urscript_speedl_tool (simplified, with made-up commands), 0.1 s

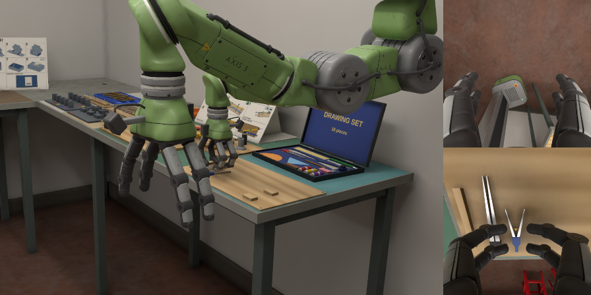R -4 476 1508, 0 100 0, 58 0 -81, 28, tips 19 -22 131, 18 22 130, -18 22 130, -18 -22 131. L -75 278 727, 0 100 0, -68 0 73, 126, tips 18 74 147, 18 -74 147, -18 -74 147, -18 74 147. Base. Camera 495, 1 26 96, 100 -3 0

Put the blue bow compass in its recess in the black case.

right: speedl(in_tool([0.001, 0.001, 0.035, 0.00, 0.00, -0.04]), a=5)
right: rq_move(198)
right: set_thumb([0.000, 0.000, 0.000])
right: set_index([0.000, 0.000, 0.000])
right: set_middle([0.000, 0.000, 0.000])
right: set_ring([0.000, 0.000, 0.000])
left: speedl(in_tool([0.000, 0.000, 0.000, 0.00, 0.00, 0.00]), a=5)
left: rq_move(0)
left: set_thumb([0.000, 0.000, 0.000])
left: set_index([0.000, 0.000, 0.000])
left: set_middle([0.000, 0.000, 0.000])
left: set_ring([0.000, 0.000, 0.000])
set_base([0.000, 0.000, 0.00])
